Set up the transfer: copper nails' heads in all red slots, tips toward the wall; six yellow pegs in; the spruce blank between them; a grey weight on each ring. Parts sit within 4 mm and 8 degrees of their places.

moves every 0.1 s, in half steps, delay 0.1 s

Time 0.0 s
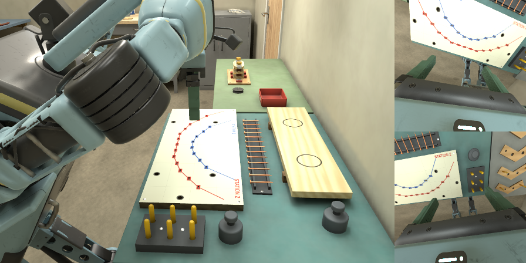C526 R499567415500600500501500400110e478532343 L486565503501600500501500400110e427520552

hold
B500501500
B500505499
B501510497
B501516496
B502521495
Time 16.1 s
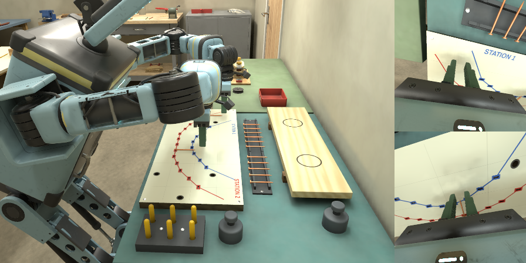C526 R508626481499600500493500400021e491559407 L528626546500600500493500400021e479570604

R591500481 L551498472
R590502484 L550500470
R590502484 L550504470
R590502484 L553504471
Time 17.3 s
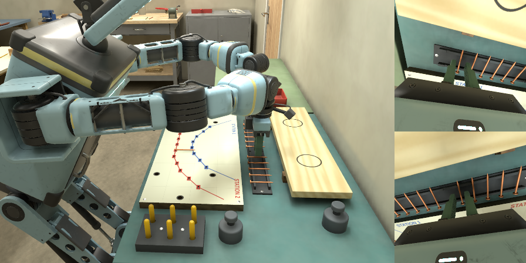C526 R547631473499600500493500400021e493569418 L551630532500600500493500400021e494572584

hold
hold
R500512500 L498510501
R500522500 L499522503
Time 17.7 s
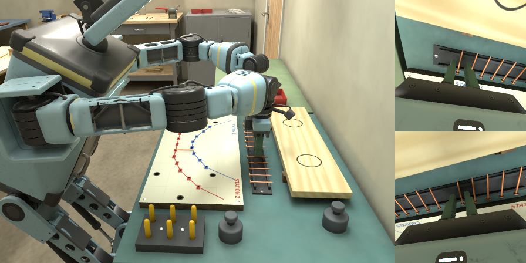C526 R547631473500600500492500400021e493569418 L551631532500600500492500400021e494573584

R501522502 L499522503
R501514502 L500512500e500496500
Le500492500
L500500500
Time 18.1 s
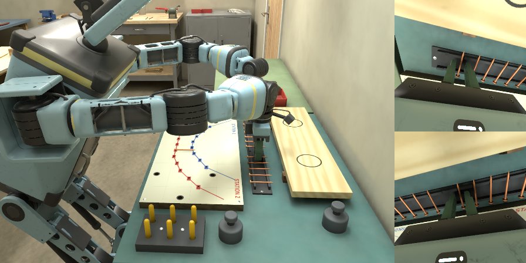C526 R547636473499600500492500400021e494571419 L551635533500600500492500400021e494573584

hold
R500500500500500500479 L500500500500500500479
hold
hold
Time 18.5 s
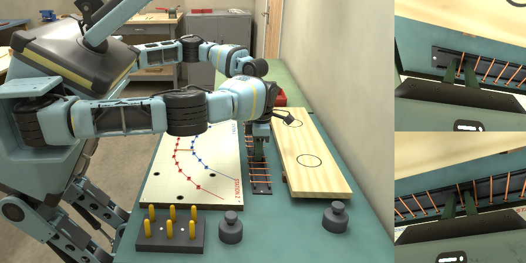C526 R547635473500600500492500400014e494571418 L551634533500600500492500400012e494573584

hold
R500498500 L500498500
R500486500 L500488500
R496472500 L496474502
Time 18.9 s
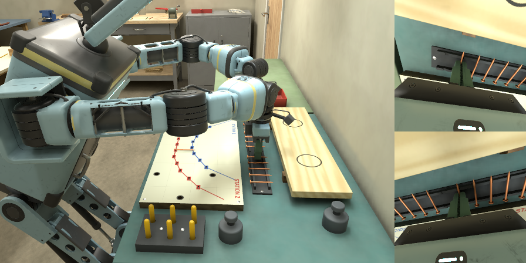C526 R547635473499600500492500400003e494571418 L551634533500600500492500400003e494573584

R471462500e494466474 L478464506
R445460501 L458462509
R425468500 L444470513
R410484501 L438484514
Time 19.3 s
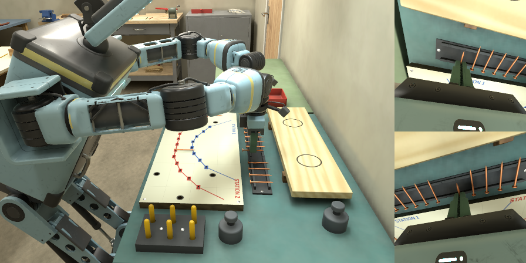C526 R539627473500600500492500400003e492564411 L545627534500600500492500400003e490569591

R405494501 L434492516
R403498501 L434496516
R404500503e490482469 L434498516
R404502503e492480477 L434500516e467494538
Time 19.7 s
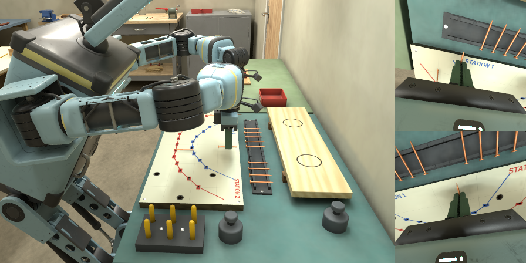C526 R518626474501600500493500400003e490559402 L531625538501600500492500400003e483570600

R403502501e492482484 L434502516
R408500502 L435500513
R414506501 L434506516501498502500
R428508501 L439508516
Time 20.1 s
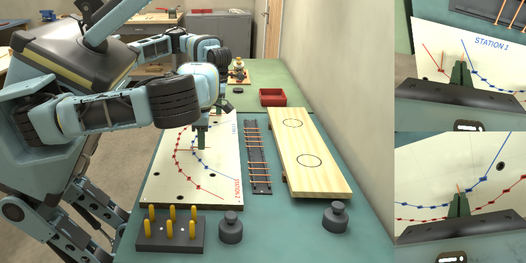C526 R498626474500600500493500400003e489556399 L516625541501600500492500400003e475569608

R452514501 L454514511
R474518501 L474518506
R489516501 L490516502
R498510501 L498510501
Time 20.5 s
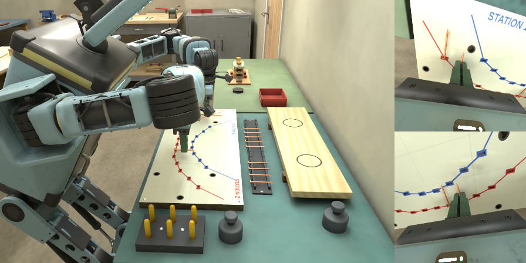C526 R488629475500600500493500400003e489558400 L507629543500600500493500400003e471571611

hold
L500502500
R500500500
hold
R500502500 L500502500
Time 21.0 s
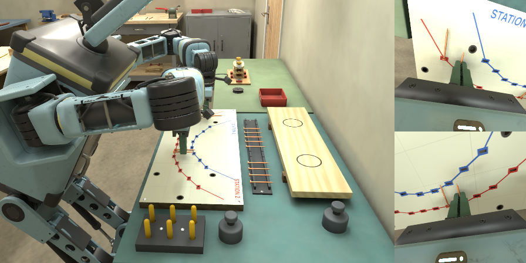C526 R488630475500600500493500400003e489558400 L507630543500600500493500400003e472571611

R500512500 L500510500
R497520499 L500518500
R497518499 L502518499
R500512500 L502512499
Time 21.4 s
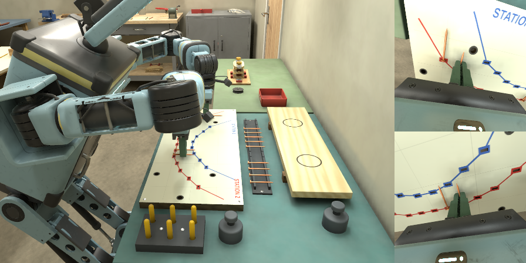C526 R488633475500600500492500400003e490560400 L508633543500600500493500400003e472573611

R504506500 L504506500
R506506499 L506506499
L506504499
R504504500500500500518 L504502500500500500518
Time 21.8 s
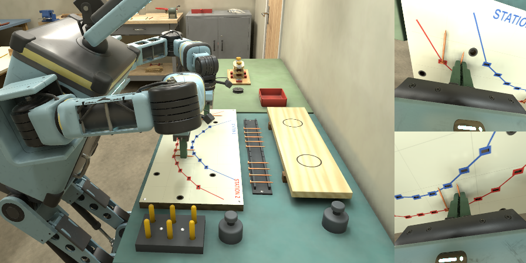C526 R488634475500600500493500400003e490560400 L508633543500600500492500400003e472573611

R503504501500500500500 L503502501
hold
hold
R502500499 L502500499
R502490499 L502488499
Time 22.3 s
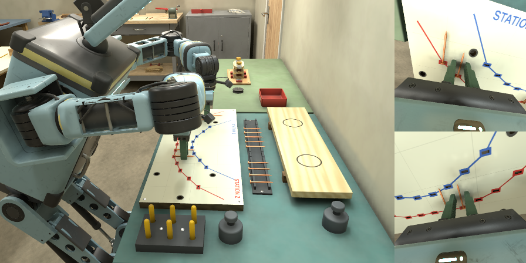C526 R489634475500600500493500400021e490560400 L508633543500600500492500400020e472573611

R508476498e496482500 L507476497
R531466494e494478492 L524468489e517480485
R557468491e495488489 L543468479e530478475
R580480487e498500490 L556478474e538486464
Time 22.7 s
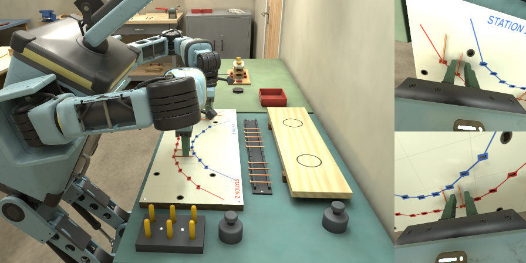C526 R493628474500600500493500400021e489557398 L512628542500600500492500400021e476570608

R590490484e500506496 L562490473e539494462
R591496486 L562498473e538498460
R589500487 L562500473e538500458
R589500487 L561500471e535498457
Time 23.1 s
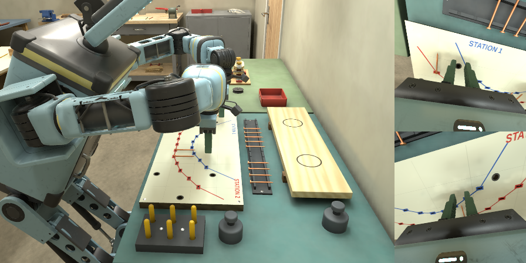C526 R513626470499600500493500400021e489559399 L525626535499600500492500400021e484569598

R591500486499502498500 L561500471
R591500486 L562500473
R588506485 L562504473
R584506485 L562506473
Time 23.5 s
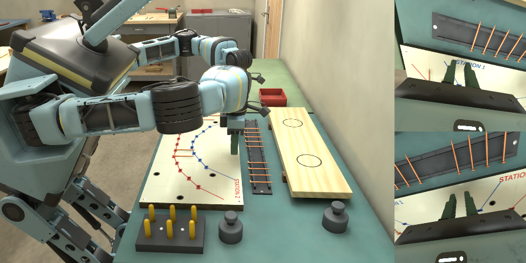C526 R532626467499600500492500400021e491563404 L539626529499600500493500400021e492569588

R570512489 L558512473
R548518493 L542518480
R525520497 L522522490
R509516500 L508516498
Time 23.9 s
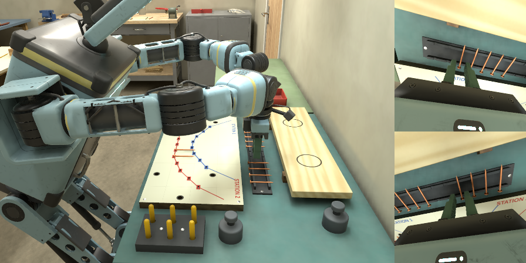C526 R545630465499600500492500400021e493567410 L550629524499600500492500400021e496572579

R503510501 L503508501
L500504500
hold
hold
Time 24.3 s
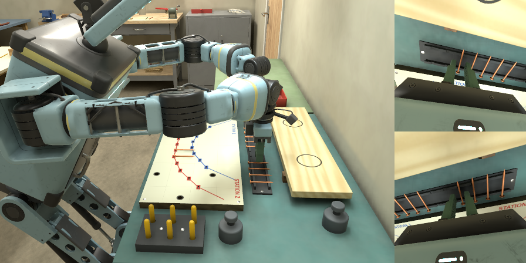C526 R546631465500600500492500400021e493568410 L550630524500600500492500400021e496572579

hold
R500512500 L500512500e500498500
R499522498 L500522500
R499522498 L499520498
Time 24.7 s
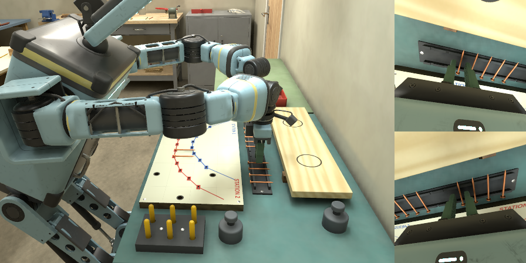C526 R546634465500600500492500400021e493569410 L550633524500600500492500400021e497573579

R500512500 L499512498
hold
L500502500
R500500500500500500479 L500500500499502498479
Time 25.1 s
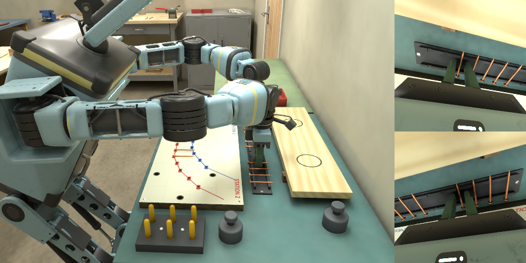C526 R546636465500600500492500400021e493570410 L550634524500600500492500400021e497573579

hold
L501500502500500500500
hold
R500498500 L500498500
